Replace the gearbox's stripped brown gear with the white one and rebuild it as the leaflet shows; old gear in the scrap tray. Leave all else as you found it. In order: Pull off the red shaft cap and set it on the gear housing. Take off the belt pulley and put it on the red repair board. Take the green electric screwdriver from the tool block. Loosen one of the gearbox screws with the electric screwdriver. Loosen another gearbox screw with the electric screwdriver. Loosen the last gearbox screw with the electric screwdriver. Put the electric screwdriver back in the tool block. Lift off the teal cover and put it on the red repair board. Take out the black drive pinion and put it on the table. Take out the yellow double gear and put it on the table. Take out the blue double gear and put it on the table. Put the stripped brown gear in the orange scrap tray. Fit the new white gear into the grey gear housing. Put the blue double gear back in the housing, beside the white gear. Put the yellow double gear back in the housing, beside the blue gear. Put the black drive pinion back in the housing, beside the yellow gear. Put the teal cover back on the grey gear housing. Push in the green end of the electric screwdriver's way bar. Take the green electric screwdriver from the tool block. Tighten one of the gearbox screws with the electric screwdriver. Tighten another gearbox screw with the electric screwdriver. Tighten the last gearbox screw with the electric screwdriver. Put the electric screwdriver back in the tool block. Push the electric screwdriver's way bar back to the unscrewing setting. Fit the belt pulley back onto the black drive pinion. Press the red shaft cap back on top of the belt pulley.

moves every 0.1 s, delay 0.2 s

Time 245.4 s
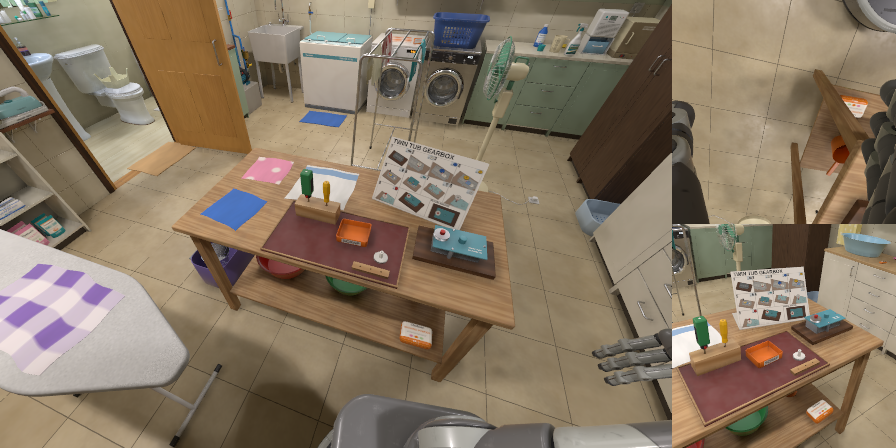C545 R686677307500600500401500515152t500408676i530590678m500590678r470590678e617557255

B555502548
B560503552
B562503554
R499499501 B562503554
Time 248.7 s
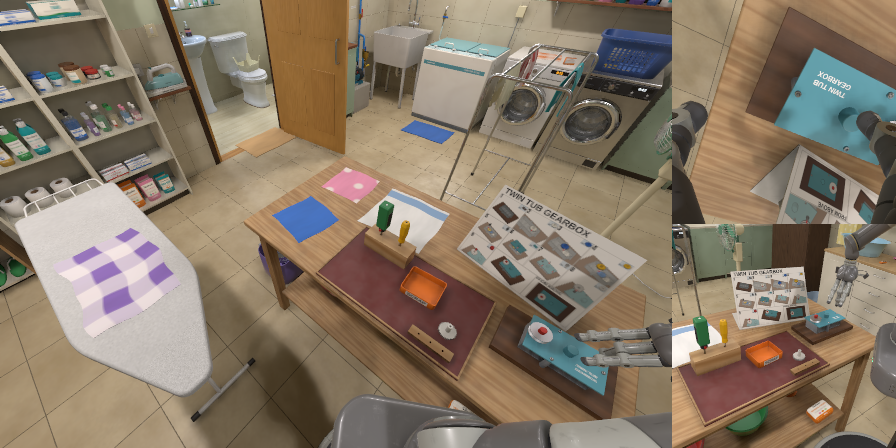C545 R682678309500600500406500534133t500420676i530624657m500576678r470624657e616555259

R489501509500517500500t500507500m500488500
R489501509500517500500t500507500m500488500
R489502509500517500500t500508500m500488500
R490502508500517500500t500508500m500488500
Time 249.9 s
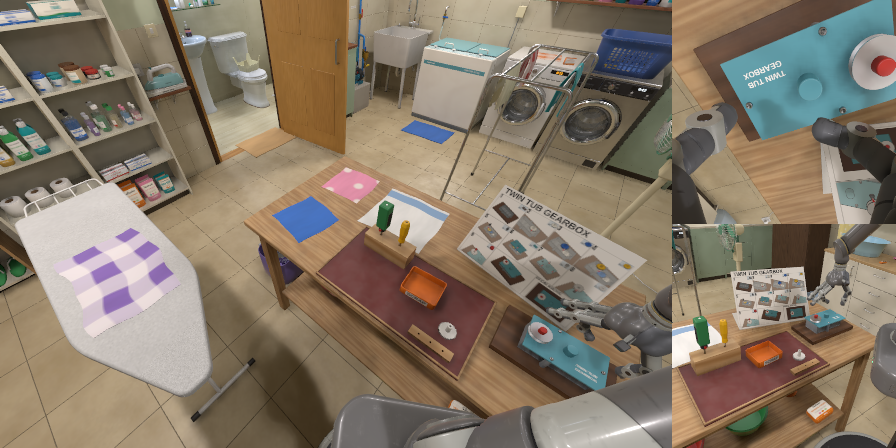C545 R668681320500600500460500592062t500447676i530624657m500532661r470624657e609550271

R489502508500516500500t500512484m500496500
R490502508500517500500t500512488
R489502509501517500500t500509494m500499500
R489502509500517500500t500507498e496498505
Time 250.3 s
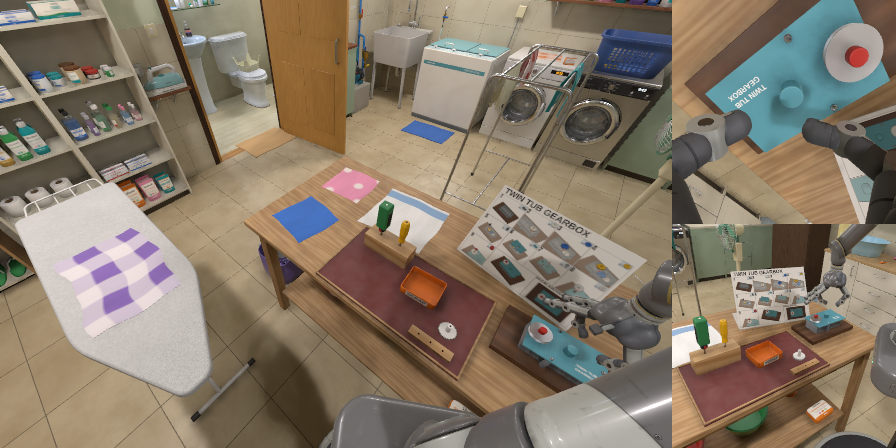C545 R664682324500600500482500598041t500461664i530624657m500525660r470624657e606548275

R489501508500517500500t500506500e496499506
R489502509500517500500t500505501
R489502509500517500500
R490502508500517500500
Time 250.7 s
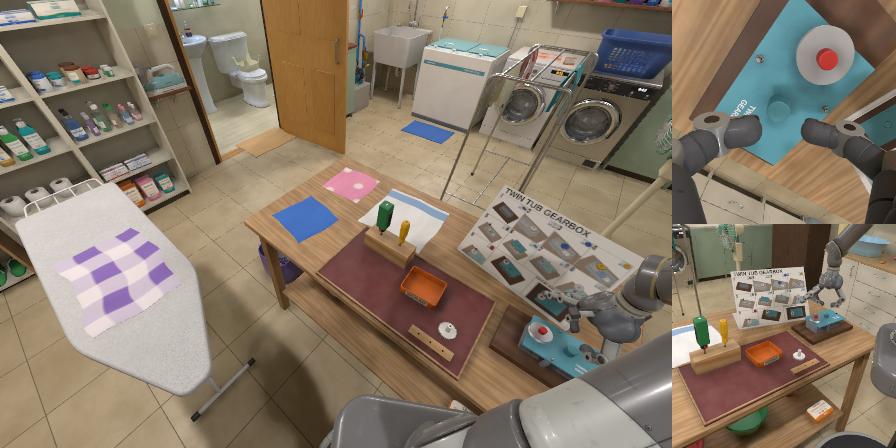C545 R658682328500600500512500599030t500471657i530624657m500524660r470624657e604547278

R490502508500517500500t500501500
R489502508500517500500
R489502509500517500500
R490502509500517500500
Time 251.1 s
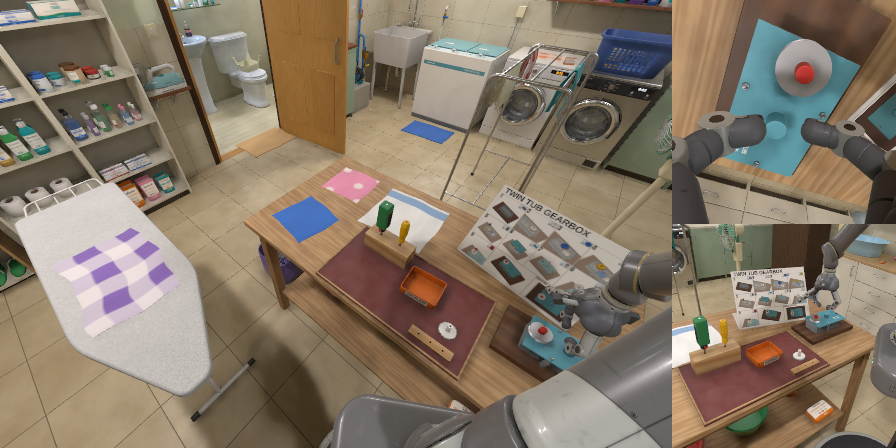C545 R654684332500600500538500593027t500473658i530624657m500524660r470624657e601546283

R490502509500516500500
R490502508501515500500
R493501505501509500500
R498500501500503500500
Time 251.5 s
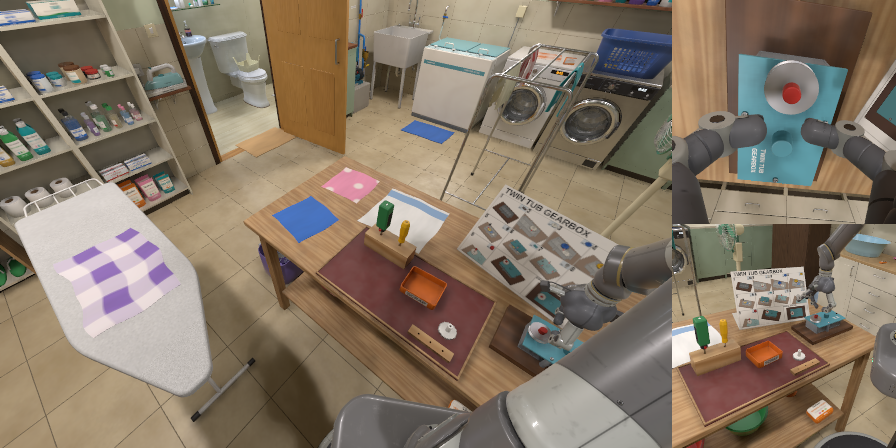C545 R649684335500600500560500580027t500474658i530624657m500524660r470624657e598546287

hold
hold
R500508503
R501516506
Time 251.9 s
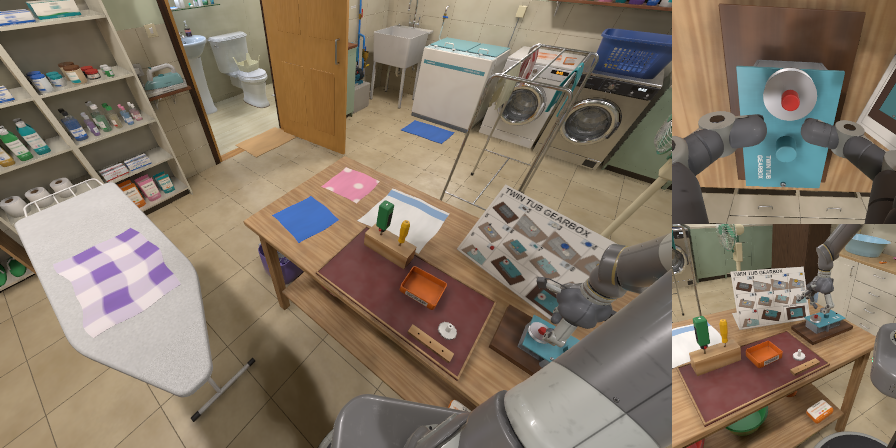C545 R648685336500600500565500576027t500474658i530624657m500524660r470624657e597546288

R501521505
R500520503
R500515501
R500510500t500504500m500496500
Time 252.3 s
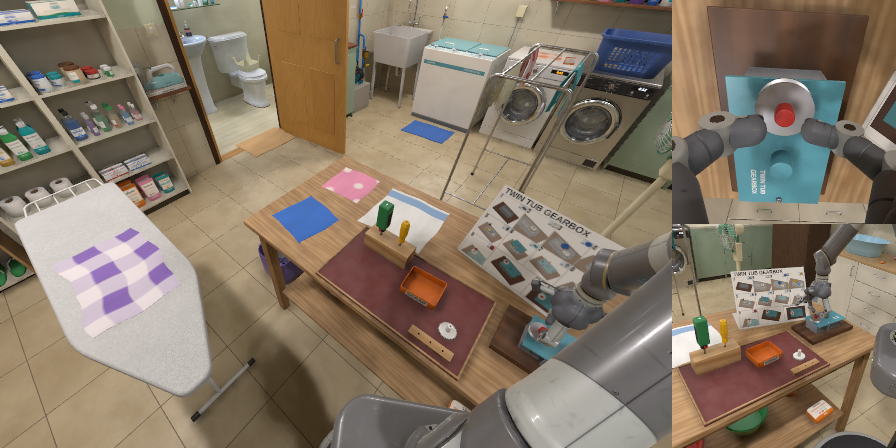C545 R648691338500600500565500576027t500474658i530624657m500524660r470624657e600549291

R500505500m500495500
Rt500504500m500495500
Rt500504500m500495500
R500500500m500495500
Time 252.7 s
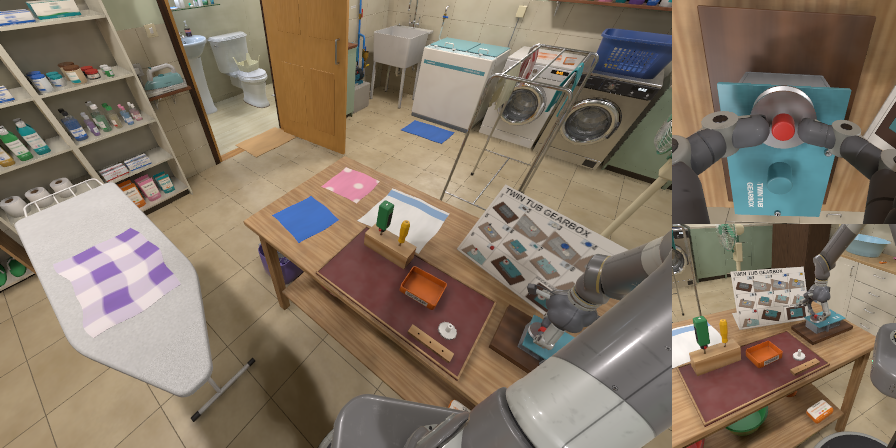C545 R648696338500600500565500576022t500476658i530624657m500521660r470624657e602552293

R500501500500500501500t500503500m500499500
Rt500502498m500495497
Rt500509494i500495504m500484490r500495504
Rt500515490i500493506m500474483r500493506
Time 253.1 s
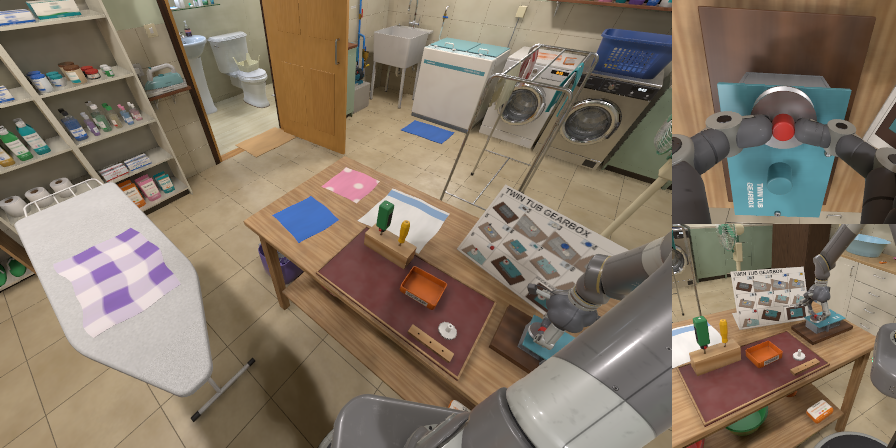C545 R648696338500600500565500576016t500479658i530624657m500518661r470624657e602552293

R500498500t500516490i500493506m500472482r500493506
R499496499t500517490i500492506m500472482r500492506
R499496499i500492506r500492506
R499495499i500492506m500471481r500492506
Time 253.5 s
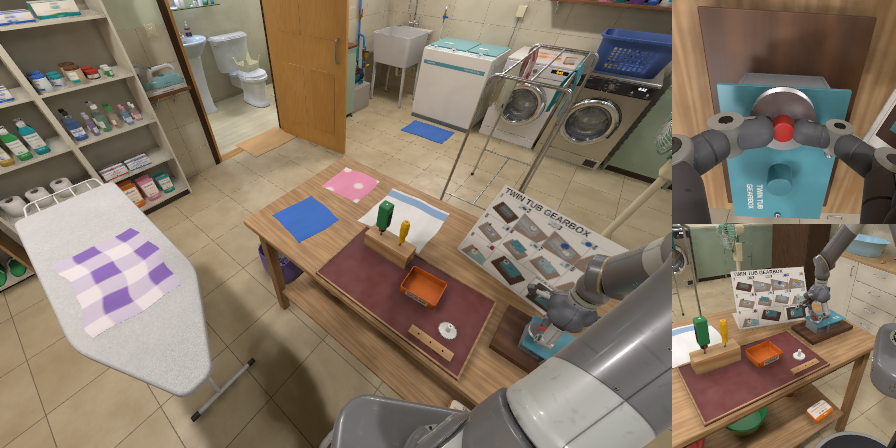C545 R648696338499600500565500576012t500480657i530618663m500516659r470618663e602552293

R500494500i500492505r500492505
R500495500i500492505r500492505
R500496500i500493504r500493504
R500494500i500492504r500492504
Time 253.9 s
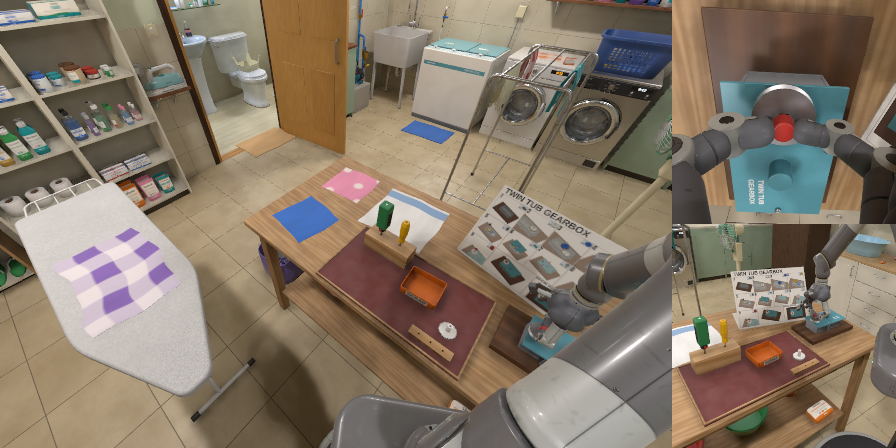C545 R648694338499600500565500576012t500481657i530608670m500516659r470608670e602551292

R500495500
Ri500494503r500494503
Ri500494502r500494502
hold
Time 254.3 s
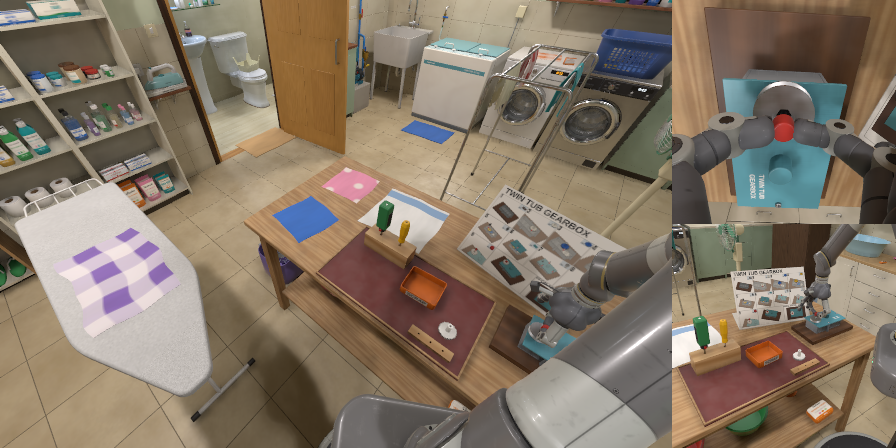C545 R648692338499600500565500576012t500481657i530600674m500516659r470600674e601550292

R499498500
R499492501
R497487504
R489494514
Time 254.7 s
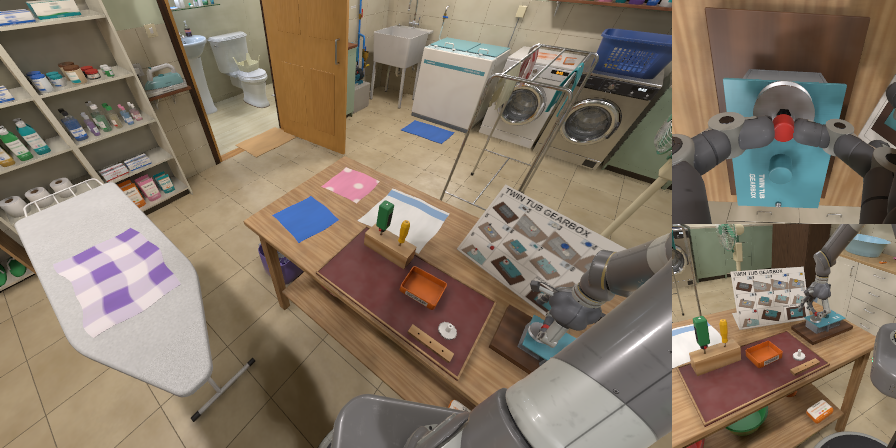C545 R648691338499600500565500576012t500481657i530594676m500516659r470594676e601550291

R482506523
R482523525
R485534521
R489537516
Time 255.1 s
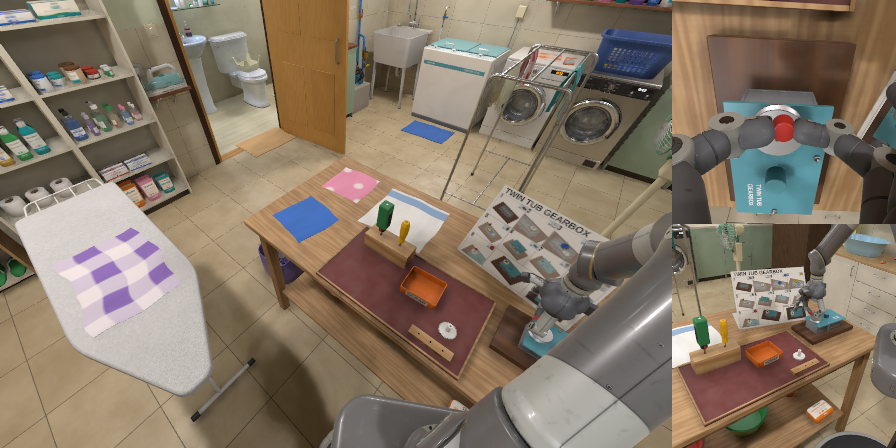C545 R643691345499600500565500576012t500481657i530594676m500516659r470594676e598549294

R491533512501500499500
R494526507
R497519503
R500510500
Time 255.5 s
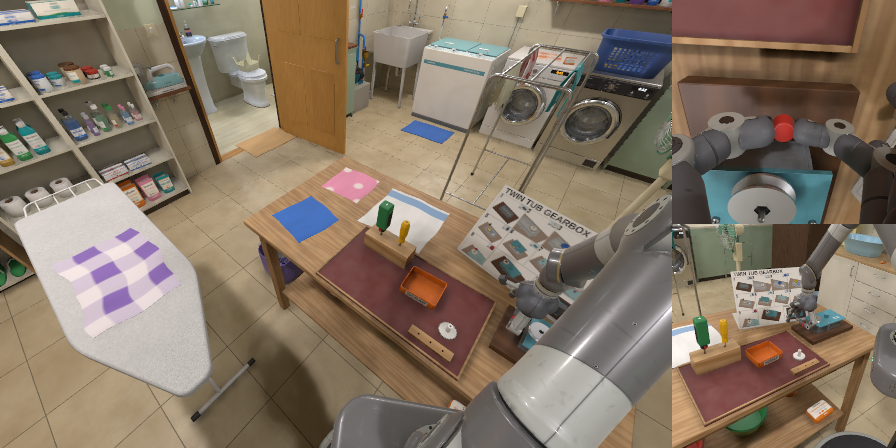C545 R638707352500600500564500576012t500481657i530594676m500516659r470594676e601558304

hold
hold
hold
R500502500
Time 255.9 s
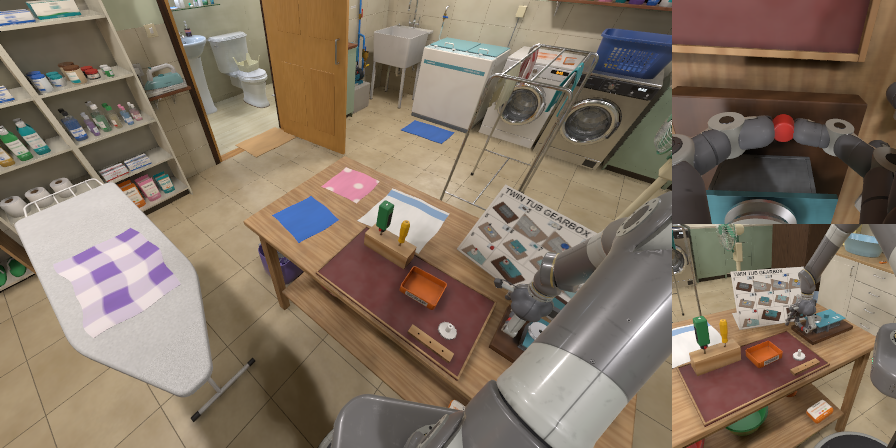C545 R638710352500600500565500576012t500481657i530594676m500516659r470594676e603561306

R501504500
R501504500
R500503500t500512493m500477486
R500502500t500504498m500491496
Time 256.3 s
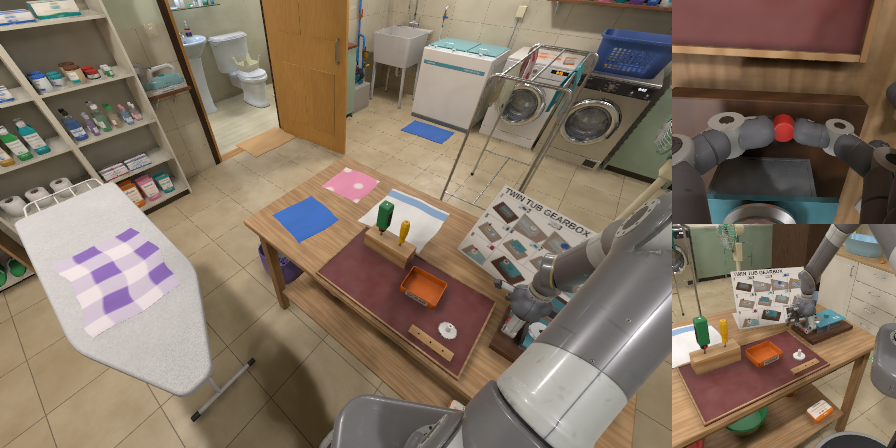C545 R638712352500600500565500576012t500481657i530594676m500516659r470594676e603561306

Rt500499500m500500501
Rt500498500m500502500
Rt500497500m500503500
Rt500496500m500503499
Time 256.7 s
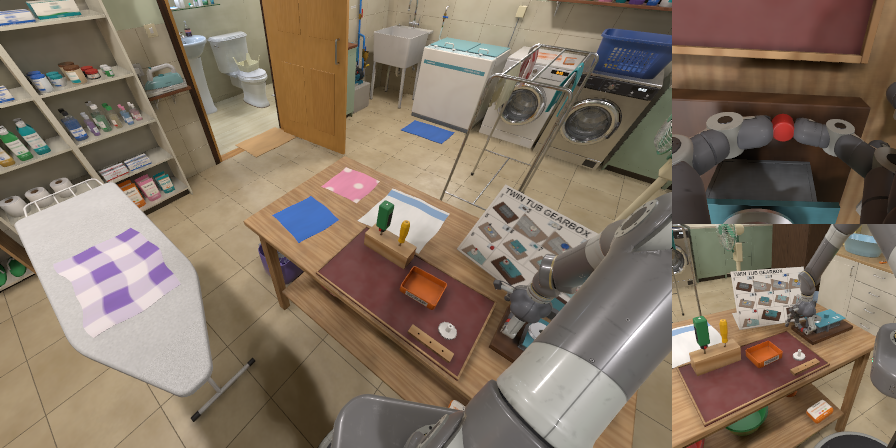C545 R638712352500600500565500576014t500480657i530594676m500517660r470594676e603562307

Rt500493501i500513493m500507499r500513493
Rt500495501i500517491m500505500r500517491
R500497500t500497500i500522487r500522487
R500490500
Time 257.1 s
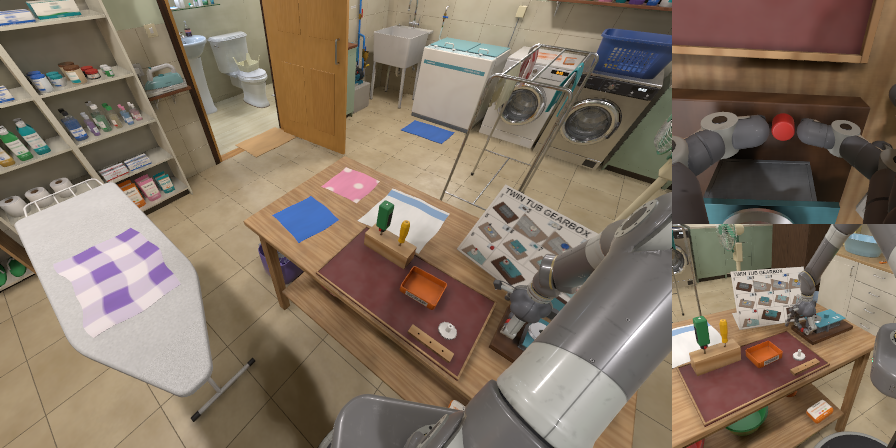C545 R638712352500600500565500576024t500475658i530600673m500522660r470600673e603562307

R500482500i500511493r500511493e497489490
R500474499i500508494r500508494
R500472499t500500501i500506495r500506495
R499477501i500503497r500503497
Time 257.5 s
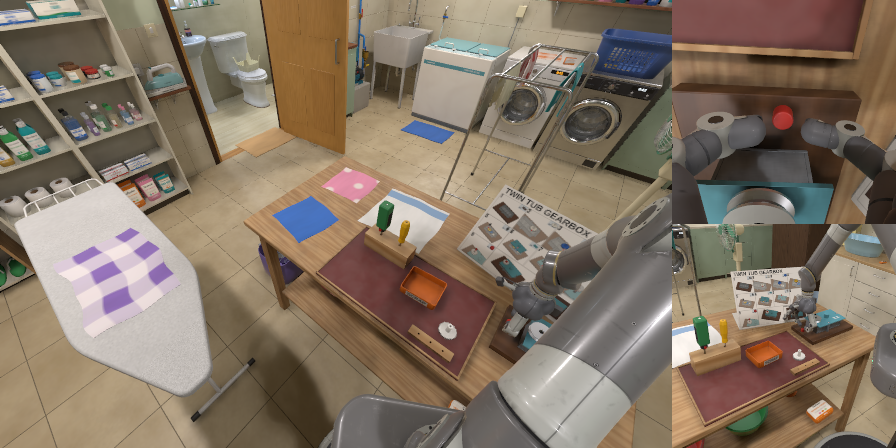C545 R638707352500600501565499576028t500473657i530620661m500524660r470620661e602560305

R500486501i500505496r500505496
R501494500r500503497
Ri500504496r500504496
Ri500501499r500501499
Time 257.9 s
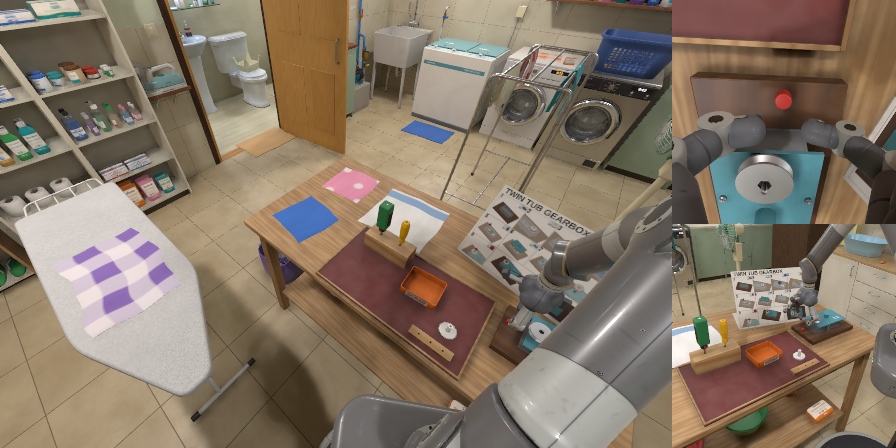C545 R638698352500600501565499576028t500473658i530623659m500524660r470623659e599554301

hold
Rt500499501m500502501
Rt500488511m500513511
Rt500468520m500536520
Rt500445518m500554517
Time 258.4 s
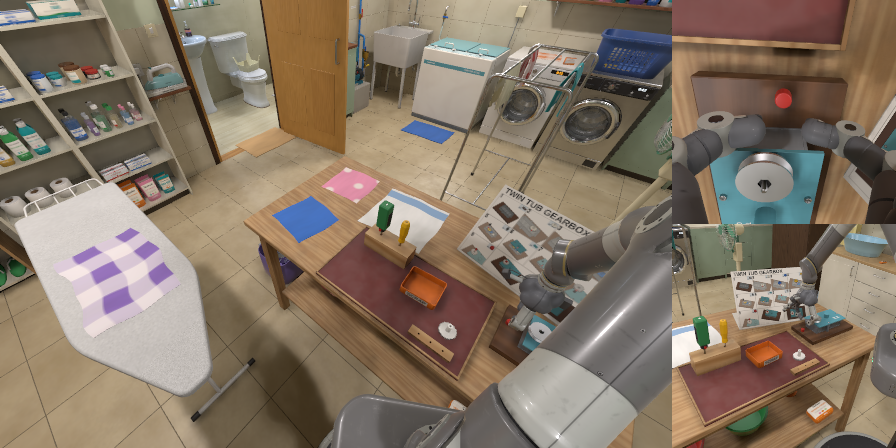C545 R638698352500600500565500576029t500472659i530625657m500525661r470625657e599554301

Rt500449509m500548508
Rt500467501
Rt500480496m500516497
hold
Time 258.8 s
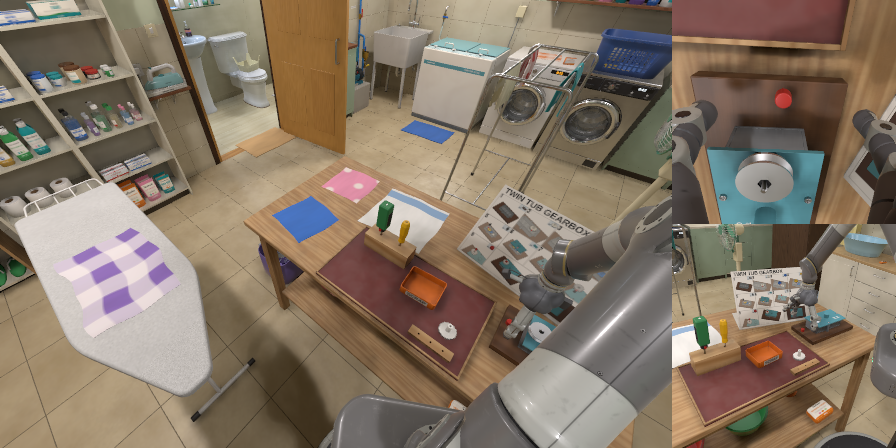C545 R638698352500600500565500576136t500421679i530625657m500580680r470625657e599554301

Rt500494498
R501498498t500505499m500494499
R504495494t500511500m500488500
R508491488t500511500m500488500
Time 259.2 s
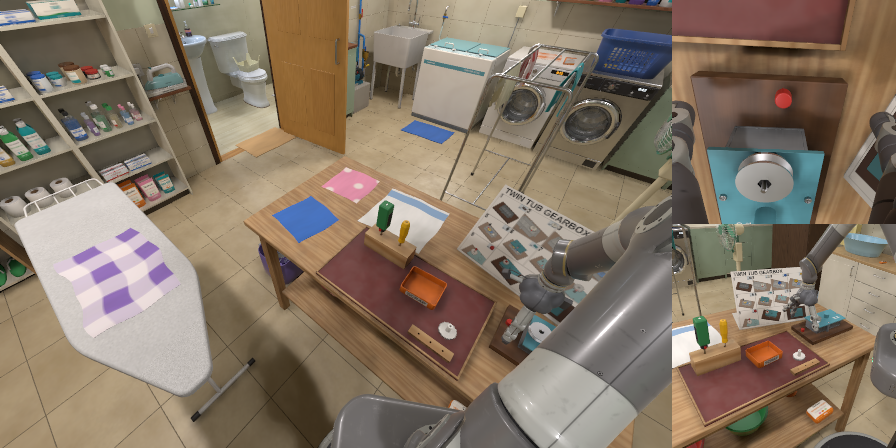C545 R638698352500600500565500576152t500408676i530625657m500590678r470625657e599554301

R513486482t500510499m500489500
R515484479t500508500m500489500
R515484478t500507500m500489500
R514485481t500506500m500489500
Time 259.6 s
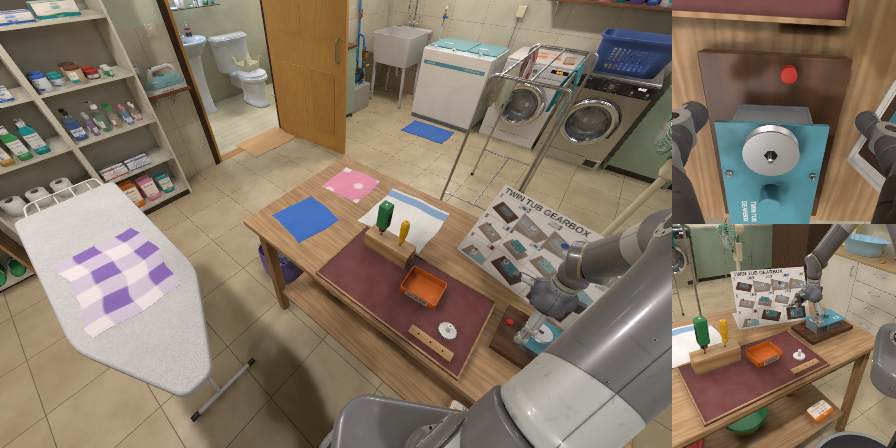C545 R643693346500600501565499576130t500421676i530625657m500575678r470625657e599551296

R511489486t500507499m500488500
R507493491t500507499m500488500
R503497496t500508500m500488500
Rt500508500m500488500
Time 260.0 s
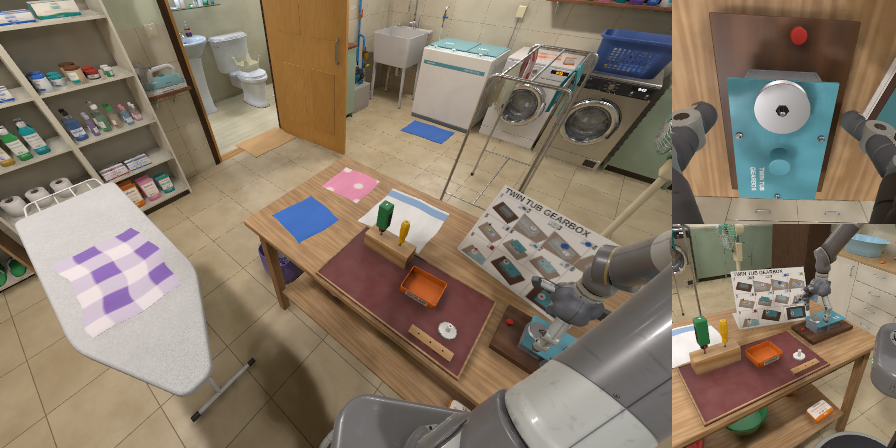C545 R648688339500600501565499576109t500429676i530625657m500561678r470625657e599548290

Rt500509500m500488500
Rt500509500m500495500
Rt500510500m500495500
Rt500510500m500496500
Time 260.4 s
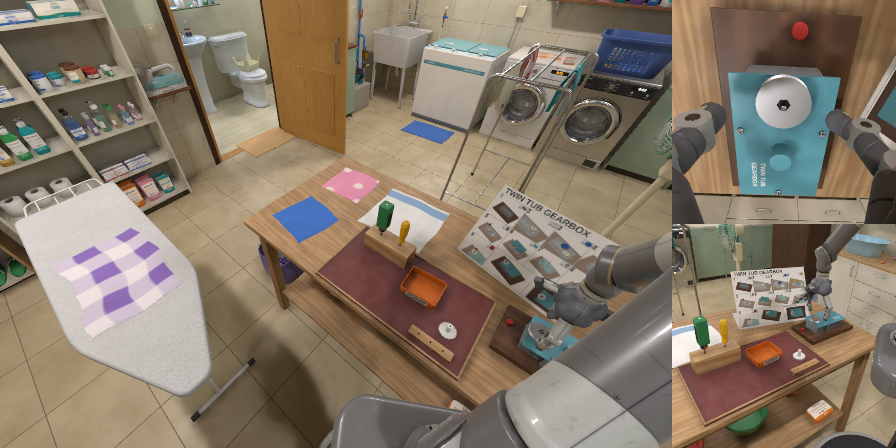C545 R648687338500600500565500576086t500437676i530625657m500547678r470625657e599547289

Rt500510500
Rt500510500m500498500
R500502500t500501500i500499501m500495500
R500507500t500501500i500499500m500499500
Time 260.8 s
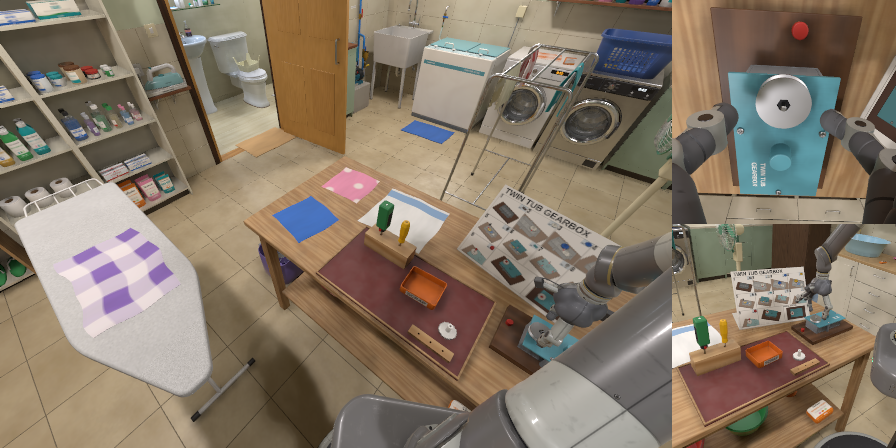C545 R648687338500600500565500576072t500448676i530625657m500543678r470625657e599547289

R500511500499500500500t500501500
R500513500t500506499i500498502m500494499r500498502
R500512500t500505500i500501499m500502500r500500499
R499509500m500502500r500500499
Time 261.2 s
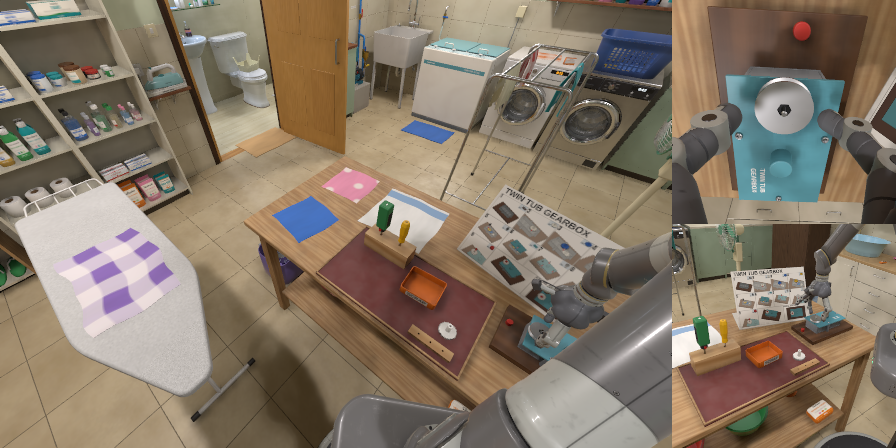C545 R648691338500600499564500576067t500451676i530623657m500541678r470625657e600549291

R499506500t500505500i500501499m500495500r500501499
Rt500505500m500495500
R500501500t500505500
Rt500505500m500501500
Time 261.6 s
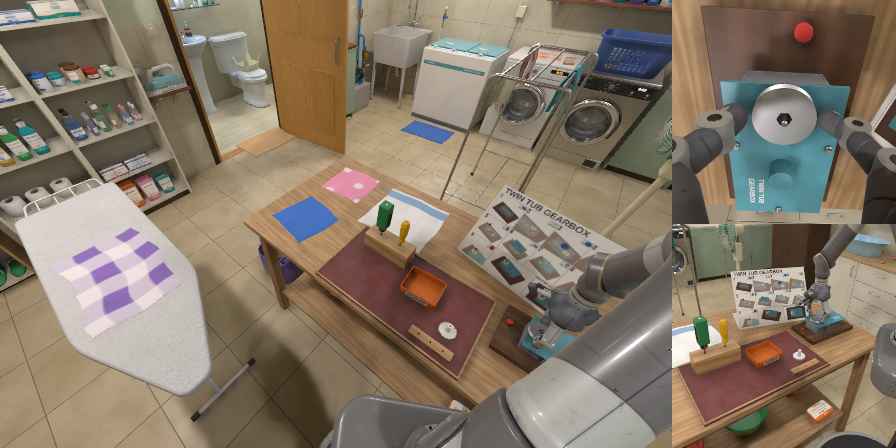C545 R648694338500600499565501576059t500456676i530625657m500539678r470625657e602551292

Rt500501500m500498500
Rt500504499i500497503m500491498r500497503
Rt500508498i500493506m500484496r500493506
R500498500t500510498i500493506m500482496r500493506
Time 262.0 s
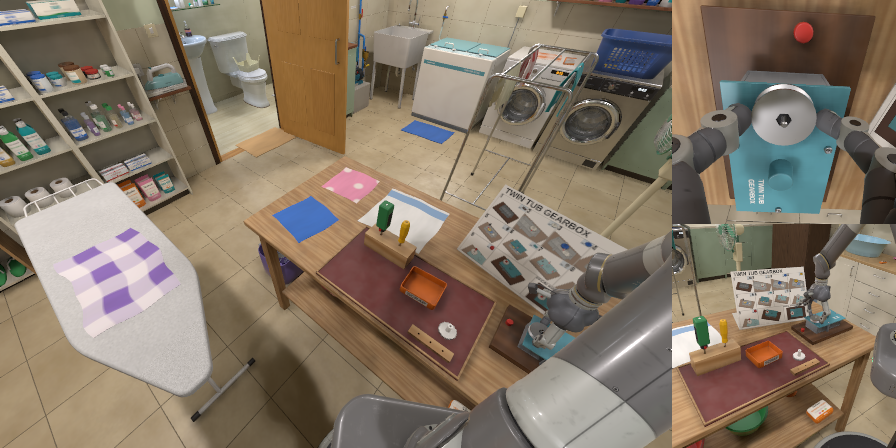C545 R648694338500600499565500576056t500459676i530625657m500538678r470625657e602551292

R500489500t500510498i500492506r500492506
R500479500t500511498i500492506m500483496r500492506
R499471500i500492506r500492506
R496469501i500492505r500492505
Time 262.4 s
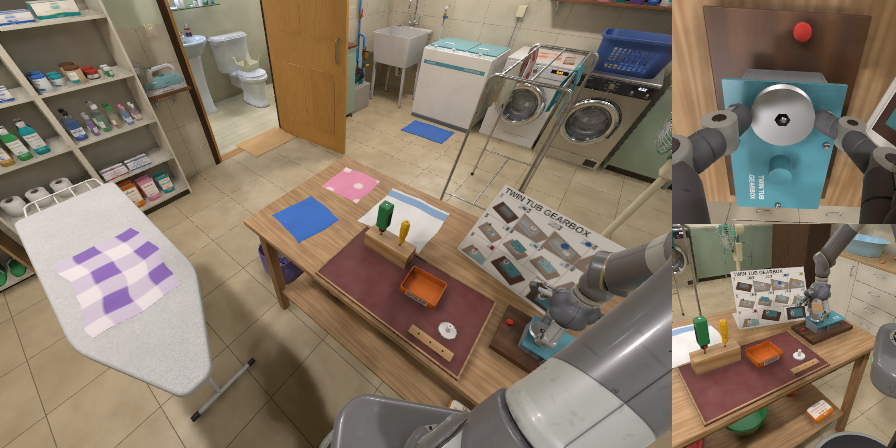C545 R648691338500600500564500576053t500460676i530617663m500536678r470616664e601550292

R488471504500498500500i500492505r500492505
R478477508500496500500i500492505r500492505
R466488513500495501500i500492505r500492505
R457498516499493501500i500492505r500493504
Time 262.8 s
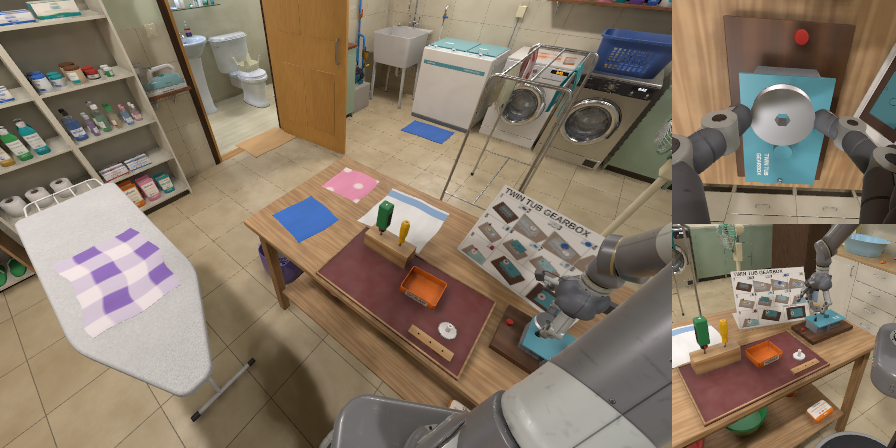C545 R645679339501600500563500578053t500460676i530607670m500536678r470607670e594544288

R453503517499492500500
R451504517500492500500
R452504516500493501500e487495505
R452505516500492501500i500500499r500498501e488497506
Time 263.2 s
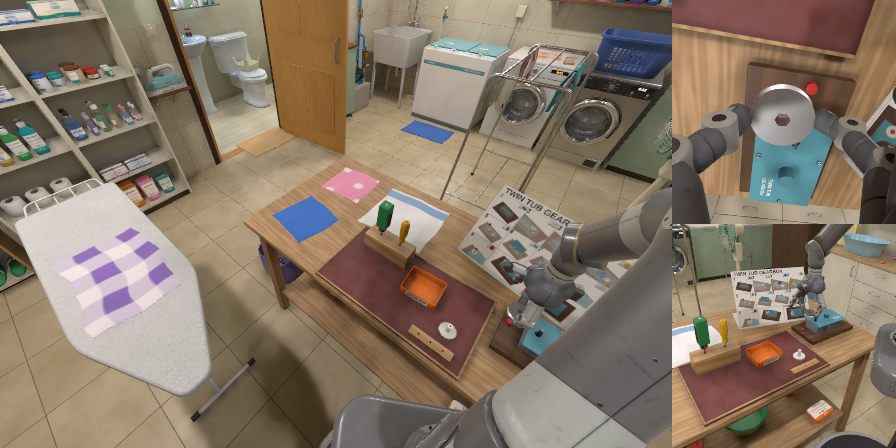C545 R626678346500600499554500584053t500460676i530599675m500536678r470599675e585539289

R453506517500492500500e487498509
R452507518500492500500
R452509517500492501500i500497501
R453511516500493501500
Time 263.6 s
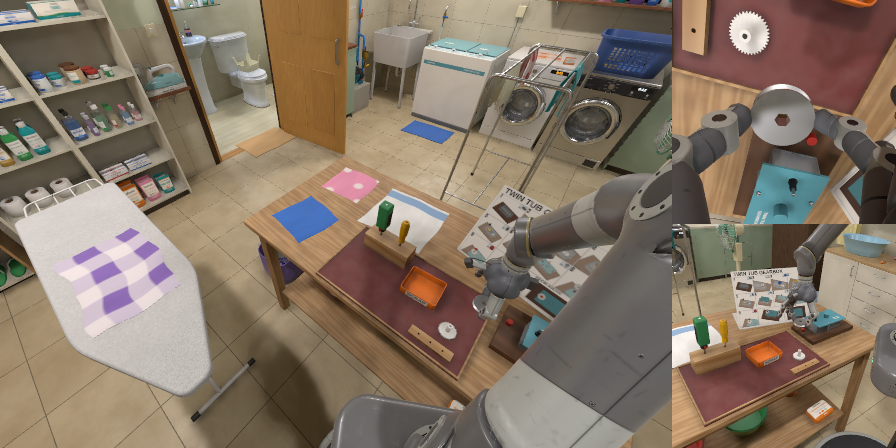C545 R605680353500600499544500590053t500460676i530598675m500535678r470598675e579538292

R454513515500493500500
R454515516500492500500
R455517516500492501500
R455517516501493501500
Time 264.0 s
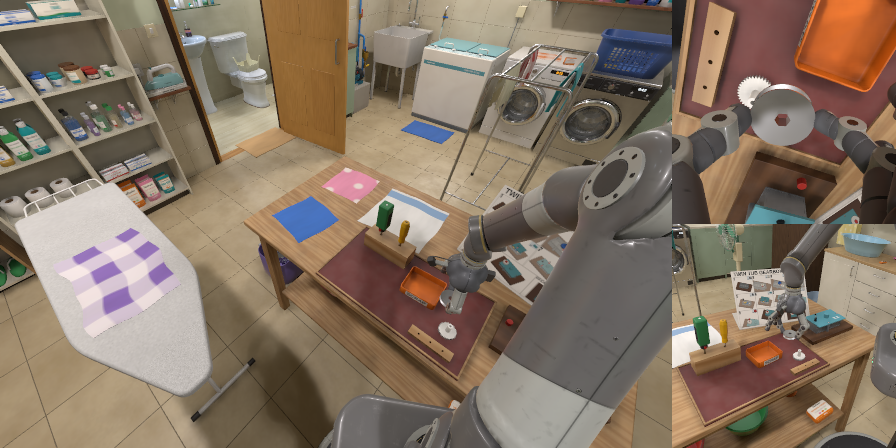C545 R584686360500600499533501594053t500460676i530595676m500536678r470598675e574539299

R455517515501493500500
R455517516500493500500
R455517516500493500500
R457519515501493500500
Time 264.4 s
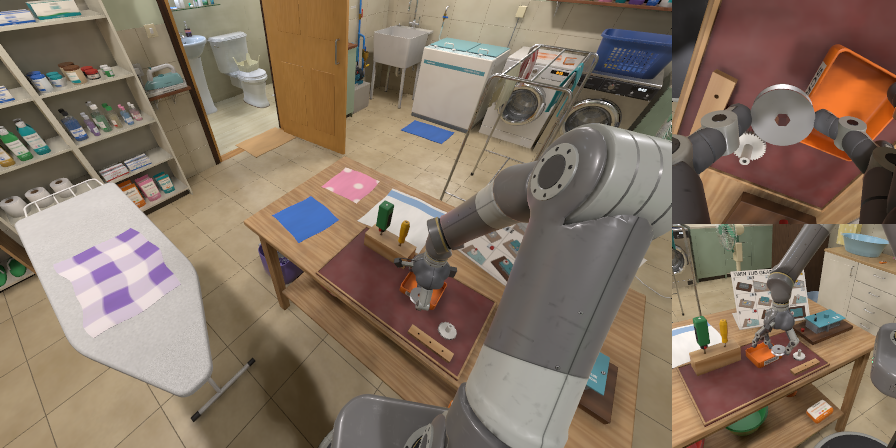C545 R564694367500600499522501597053t500460676i530595676m500535678r470598676e568543309

R464524512501494500500
R473527509500495501500
R486525505
R496518502e499512512
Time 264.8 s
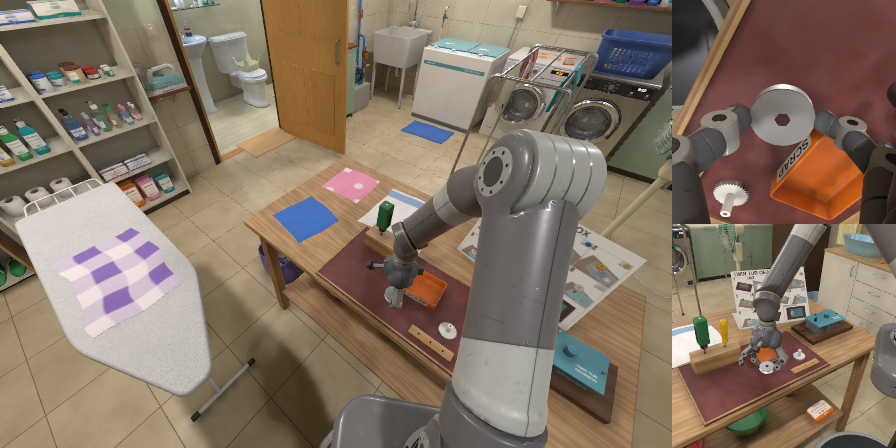C545 R546704373500600499513501599053t500460676i530595676m500536678r470598676e560550321

R500508500501500500500e501505505
Re501500500
hold
hold
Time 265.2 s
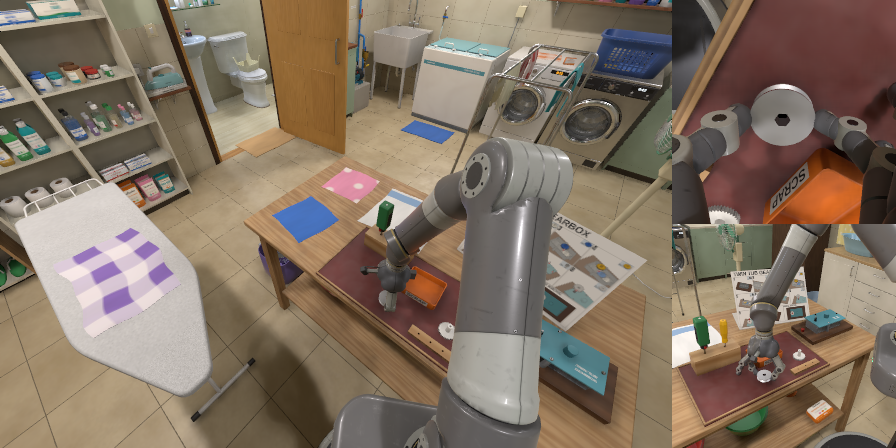C545 R544710373500600499511501599053t500460676i530595676m500536678r470598676e558555327

R500502500
R500504500
R500504500
R500503500t500508498m500487497
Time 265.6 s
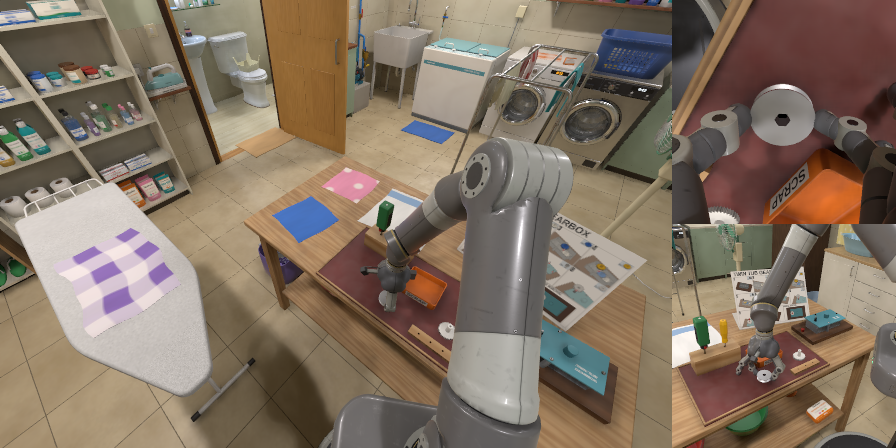C545 R544711373500600499511501599053t500460676i530595676m500536678r470598676e558555327

R500502500t500503499m500496499
R500501500t500499500m500501500
Rt500498500m500502500
R500500500t500497500m500503500
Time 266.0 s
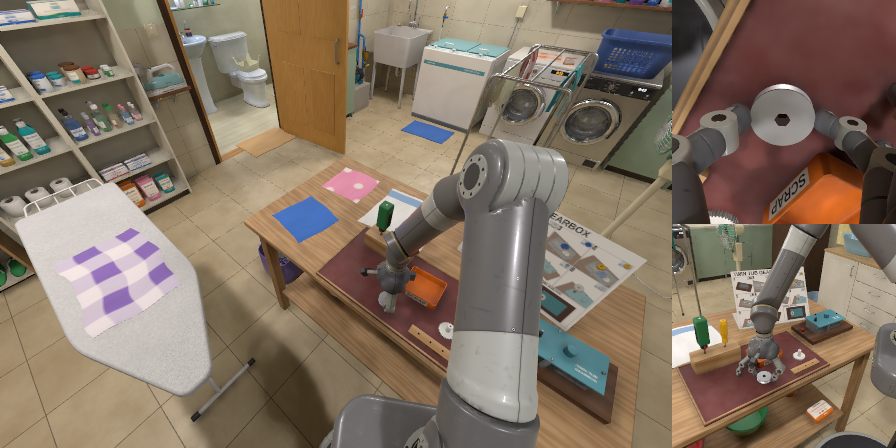C545 R544712374500600499511501599054t500459676i530595676m500536678r470598676e558556328

Rt500496500m500503500
Rm500503500
R500499500t500499500m500503500
R500490500
R500480500i500512494m500502500r500511494
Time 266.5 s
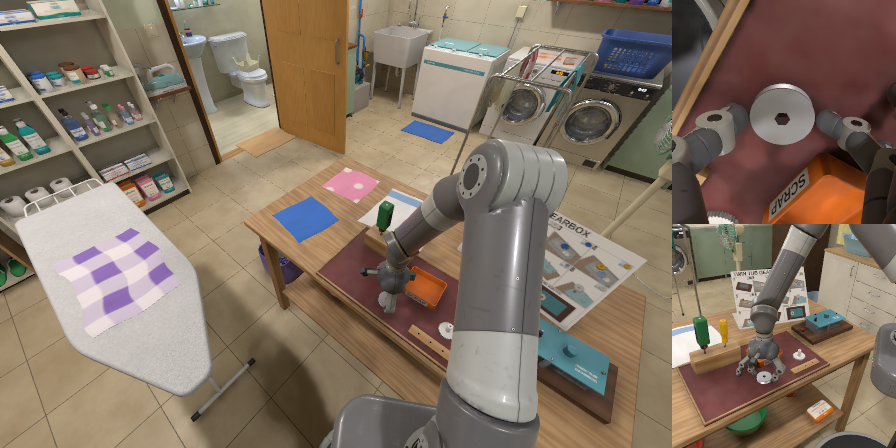C545 R544712374500600499511501599061t500455676i530595676m500540678r470598676e558557328

R500472499i500520489r500516490
R501468499i500520488r500520487
R501466500500500500500i500516489r500517488
R500466500i500512491r500512491
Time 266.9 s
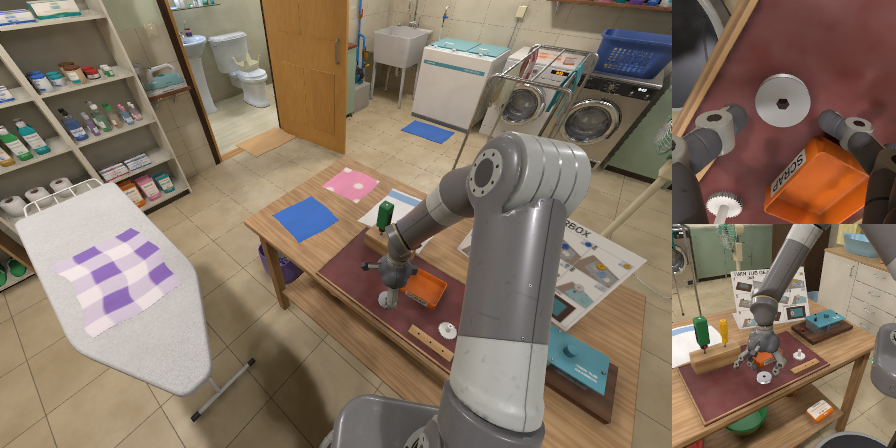C545 R544702374500600500511500599063t500455676i530609669m500542678r470609669e558552323

R500466501r500507494
R499466503499501500500i500505496
R500466507499502500500i500502498
R500467510500502500500
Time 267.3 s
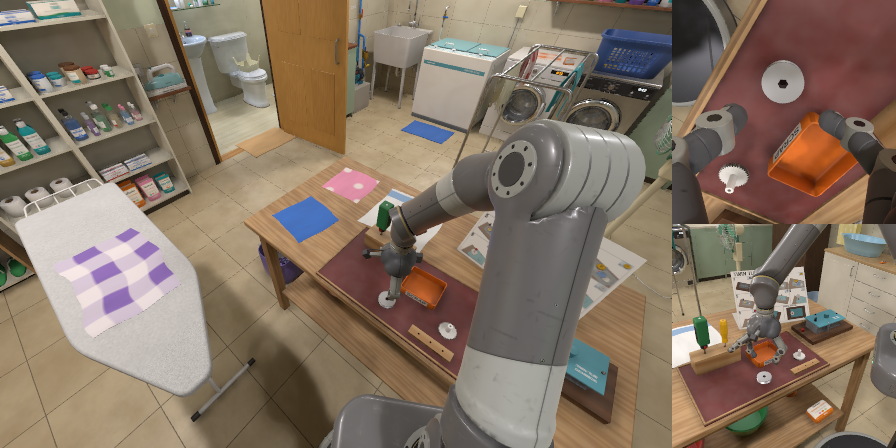C545 R544687374500600500512500599063t500455676i530623658m500542678r470623658e558543313

R500467514500504500500t500504500i500499500m500495500r500499500
R500465519499505500500t500502500i500502498m500499500r500500499
R500464527499507500500t500505499i500502498m500493499r500499501e501500499
R500464534500509500500t500501500m500501500r500502499
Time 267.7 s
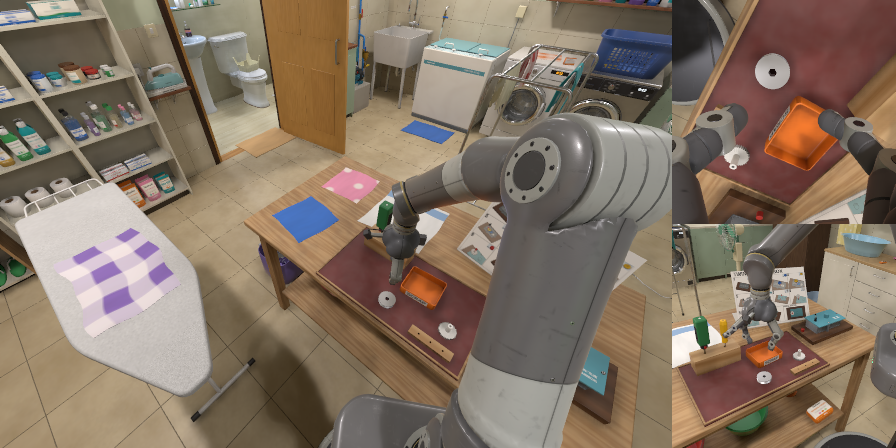C545 R544672379500600500517500599060t500456676i530621660m500540678r470623658e557538306

R501466539500510500500i500505496
R500470542500511500500t500499501m500503501
R500477546500512500500
R501485549500513500500i500501499
